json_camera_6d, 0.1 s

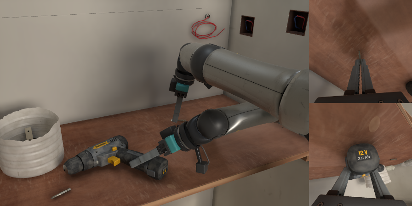R -37 154 798, -75 46 47, -50 6 -86, 45. L 72 50 1021, -17 88 45, -19 42 -89, 4. Camera 1251, 0 -92 -39
{"right": {"position": [-0.037, 0.154, 0.798], "rotation": [0.429, 0.884, -0.184, -0.504, 0.065, -0.862], "gripper": 0.045}, "left": {"position": [0.072, 0.050, 1.021], "rotation": [0.968, 0.233, -0.095, -0.189, 0.424, -0.886], "gripper": 0.004}}

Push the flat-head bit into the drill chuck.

{"right": {"position": [-0.038, 0.154, 0.798], "rotation": [0.431, 0.884, -0.183, -0.499, 0.064, -0.864], "gripper": 0.036}, "left": {"position": [0.039, 0.037, 0.978], "rotation": [0.981, 0.196, -0.011, -0.098, 0.442, -0.891], "gripper": 0.000}}
